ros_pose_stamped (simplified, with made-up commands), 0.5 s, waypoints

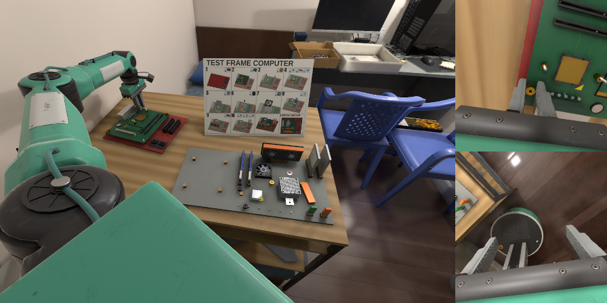R 442 -235 284, 0 0 -100, 0 -100 0, 110. L 454 866 43, 0 0 -100, -91 -40 0, 17. Base. Head 40 47. Camera 115 53 577, 52 44 -73, 64 -77 0
right_pose: {position: {x: 0.4415, y: -0.2350, z: 0.2836}, orientation: {x: 1.000, y: 0.000, z: -0.001, w: 0.000}}
right_gripper: {position: 0.1100}
left_pose: {position: {x: 0.4536, y: 0.8662, z: 0.0430}, orientation: {x: -0.838, y: 0.546, z: 0.001, w: 0.000}}
left_gripper: {position: 0.0171}
base: {forward: 0.0000, left: 0.0000, turn_left: 0.000}
head: {pan: 0.697, tilt: 0.822}

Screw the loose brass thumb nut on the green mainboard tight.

right_pose: {position: {x: 0.4414, y: -0.2351, z: 0.2836}, orientation: {x: 1.000, y: 0.000, z: -0.001, w: 0.000}}
left_pose: {position: {x: 0.4563, y: 0.8684, z: 0.0433}, orientation: {x: -0.960, y: 0.279, z: 0.000, w: 0.001}}
